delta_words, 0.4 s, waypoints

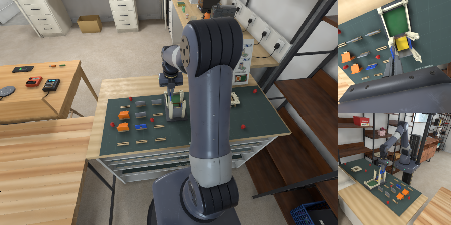R 7 559 540, -1 100 0, 99 1 11, 3. Base. Camera 747, 0 80 60, 100 0 0

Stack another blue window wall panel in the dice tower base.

R down 25 close 3 B500500500
